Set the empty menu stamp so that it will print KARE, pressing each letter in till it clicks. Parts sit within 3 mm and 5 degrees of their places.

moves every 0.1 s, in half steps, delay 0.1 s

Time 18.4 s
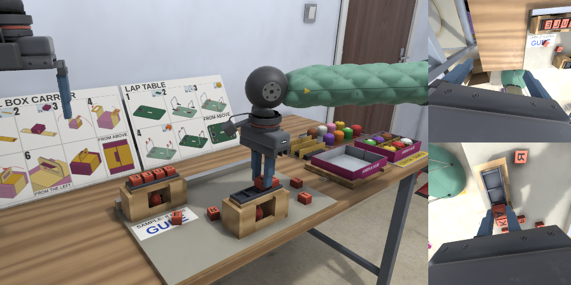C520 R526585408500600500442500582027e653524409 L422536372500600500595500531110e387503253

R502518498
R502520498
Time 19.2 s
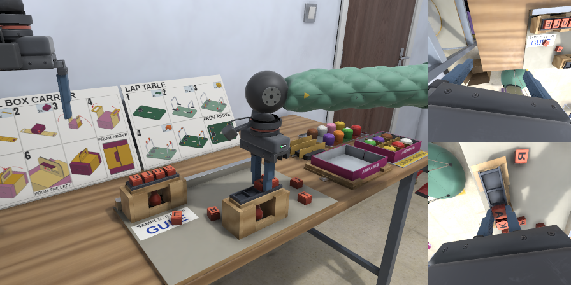C520 R526587408500600500442500582027e652525408 L422536372500600500595500531110e387503253

R502500498
hold
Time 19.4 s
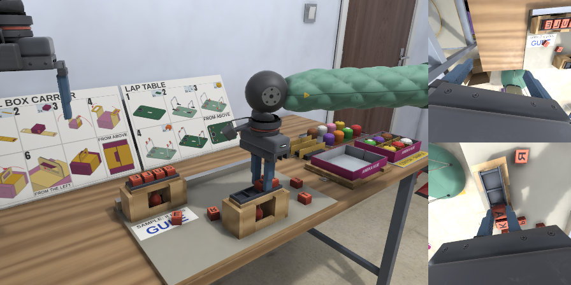C520 R526587408500600500442500582027e652525408 L422536372500600500595500531110e387503253

hold
hold
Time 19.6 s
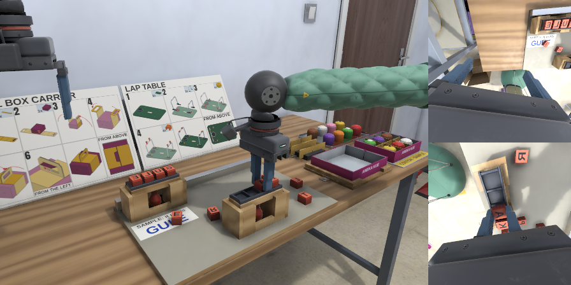C520 R526587408500600500442501582027e652525408 L422536373500600500595500531110e387503253

R504500498500500500517
hold
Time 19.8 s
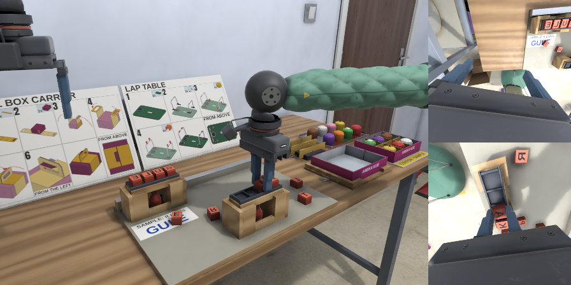C520 R526587408500600500442500582027e652525408 L422536372500600500595500531110e387503253

hold
hold
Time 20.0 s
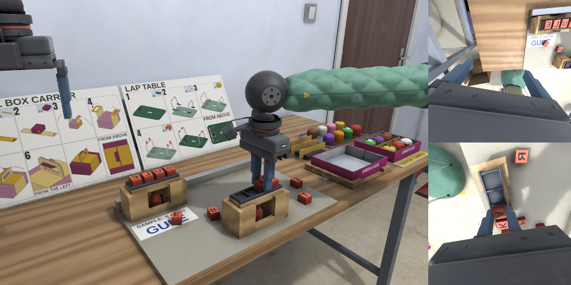C520 R526587408500600500442500582028e653525408 L422536372500600500595500531110e387503253

R502498498
hold
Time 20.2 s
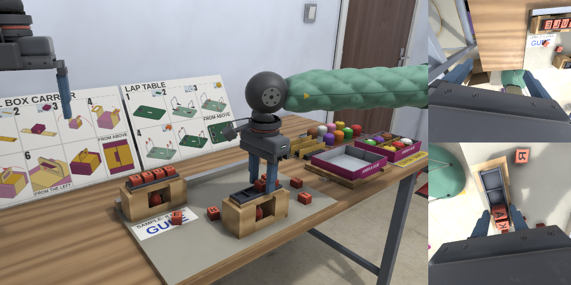C520 R526587408500600500442500582044e653525408 L422536372500600500595500531110e387503253

hold
R502480498500500500492
R500458500
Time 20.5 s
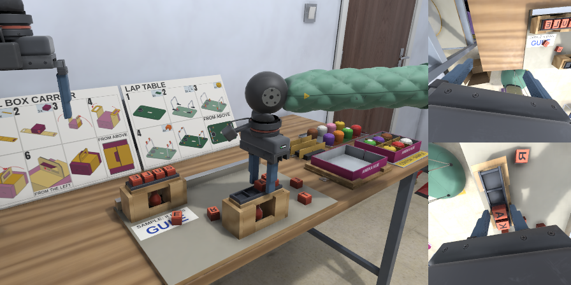C520 R526587408500600500442500582044e653525408 L422536372500600500595500531110e387503253

R490426501
R476408500502504500500
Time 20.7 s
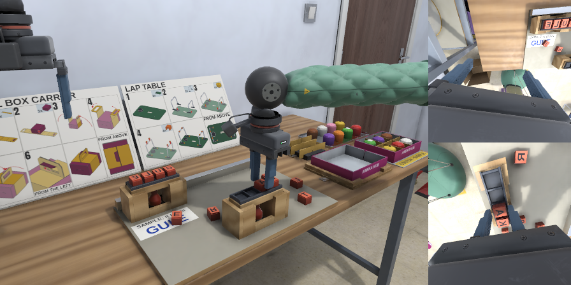C520 R526583408500600500442500582036e652524409 L422536372500600500595500531110e387503253

R446418500500508500500
R418452502500512500500
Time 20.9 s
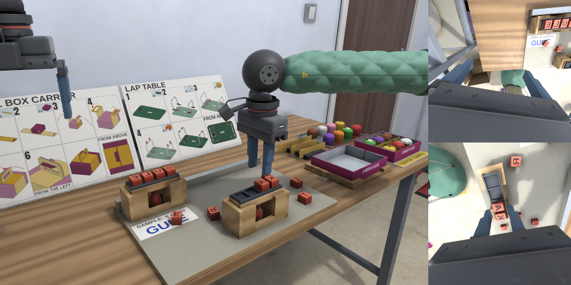C520 R524574408500600500443500582036e650519411 L422536372500600500595500531110e387503253

R410512503500514500500
R417560504500514500500
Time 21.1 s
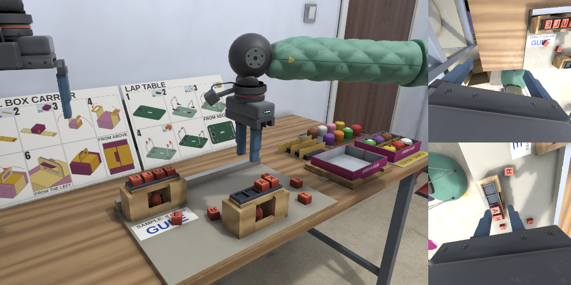C520 R515568409501600500447500585036e641517412 L422536372500600500595500531110e387503253

R438594503500514502500
R456606501502516502500
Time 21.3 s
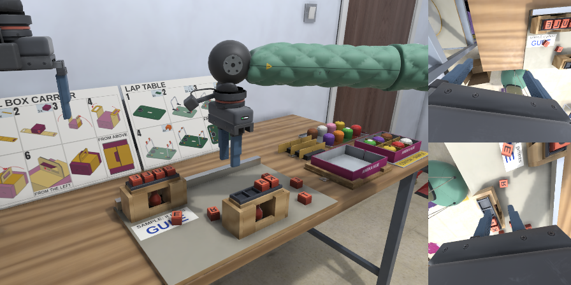C520 R505574409501600500451501587036e632520411 L422536372500600500595500531110e387503253

R476600500502514502500
R488584499500510502500
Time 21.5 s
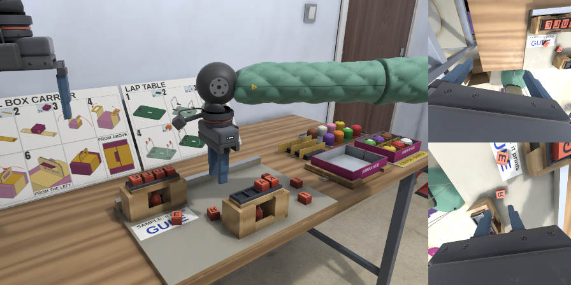C520 R500585410501600500456501590036e627526409 L422536373500600500595500531110e387503253

R498556500500506502500
R500532498502504500500
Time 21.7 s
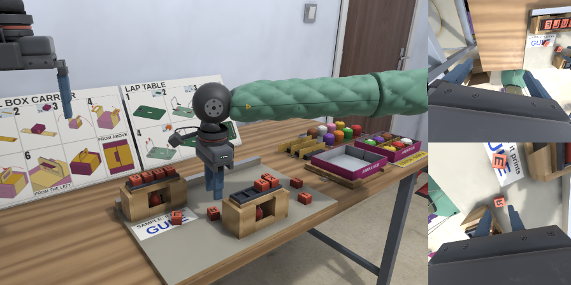C520 R498595410500600499460501592036e625530407 L422536372500600500595500531110e387503253

R502514498
R502504498
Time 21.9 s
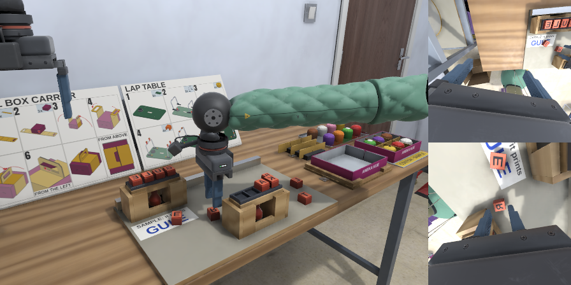C520 R498599410500600500461500592036e624532406 L422536372500600500595500531110e387503253

hold
hold
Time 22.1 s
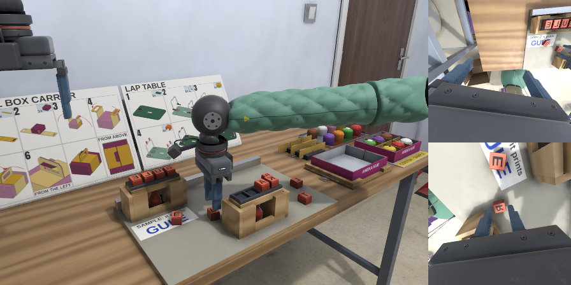C520 R498600410500600500462500592036e624533406 L422536372500600500595500531110e387503253

hold
R502516498
R502532498
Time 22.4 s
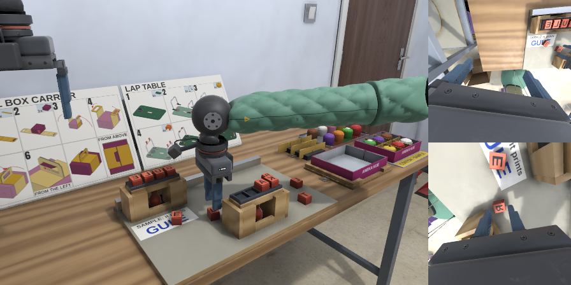C520 R498600410500600500462500592036e624533406 L422536372500600500595500531110e387503253

R502532498
R502518500
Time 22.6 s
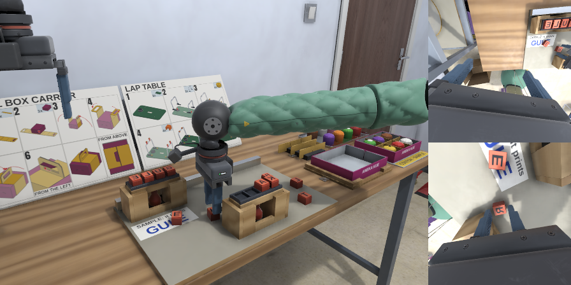C520 R498603410500600500462500592036e624534405 L422536372500600500595500531110e387503253

R502508500
hold
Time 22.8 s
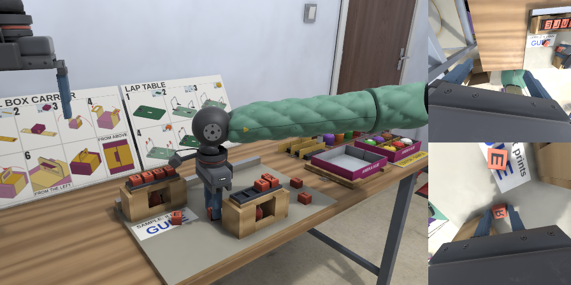C520 R498606410500600500462500592036e624535405 L422536372500600500595500531110e387503253

hold
R504496498500500500464
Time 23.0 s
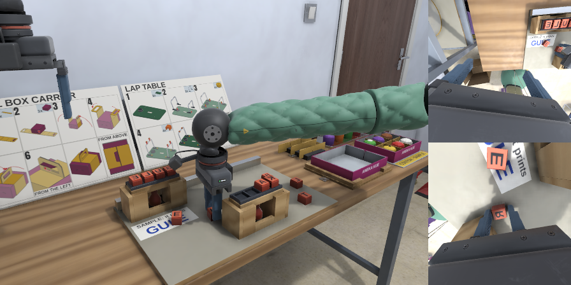C520 R498606410500600500462500592036e624536405 L422536372500600500595500531110e387503253

hold
hold
hold
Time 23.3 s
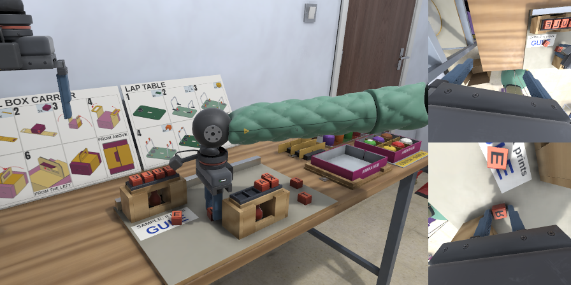C520 R498606410500600500462500592032e624536405 L422536372500600500595500531110e387503253

hold
hold
R502486498
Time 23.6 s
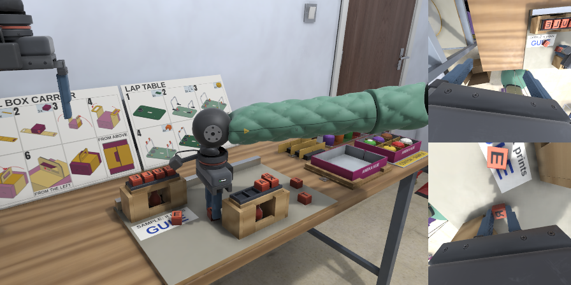C520 R498606410501600500462500592027e624535405 L422536372500600500595500531110e387503253

R502470498500502502500e492500499
R502448500500516502500e494496502
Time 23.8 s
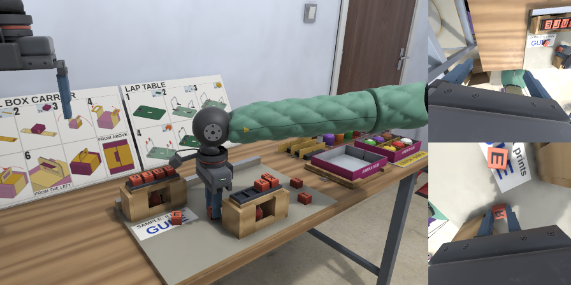C520 R498605410500600500462500592027e624535405 L422536372500600500595500531110e387503253

R504430498500534500500
R506418496500562500500
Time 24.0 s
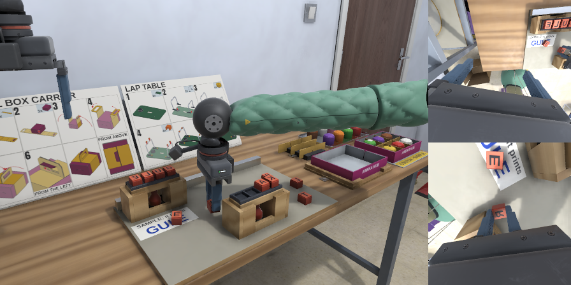C520 R498599410500600500469500595027e625535405 L422536372500600500595500531110e387503253

R508416497500588500500
R512416495500604500500
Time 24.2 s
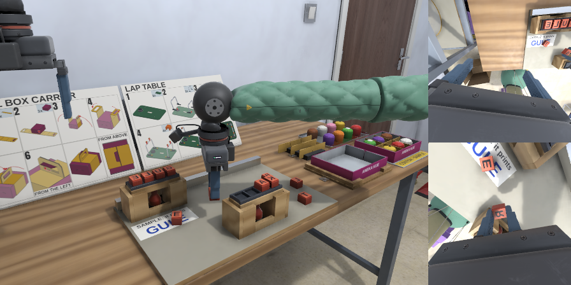C520 R499590410500600500495500600027e626533406 L422536372500600500595500531110e387503253

R514418495498608500500
R521420494498610500500
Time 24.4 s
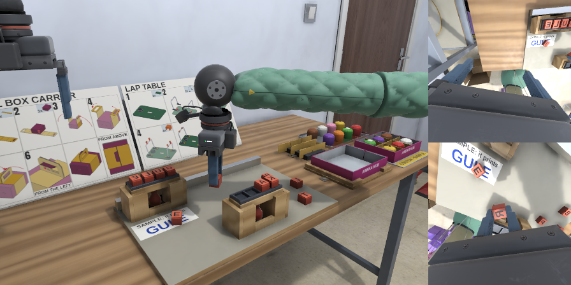C520 R500581409500600500534500594027e626533406 L422536372500600500595500531110e387503253

R527420492500610498500
R537426491500610498500e507518492
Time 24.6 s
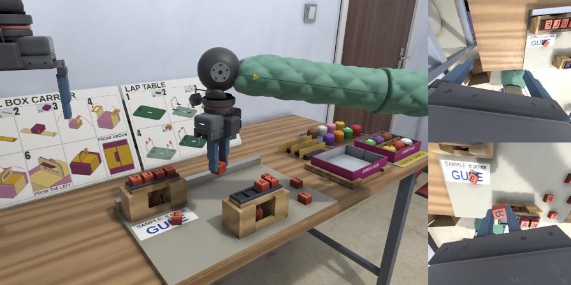C520 R502573409499600500569501573027e628533406 L422536372500600500595500531110e387503253

R545438487500610500500
R559472482500610500500
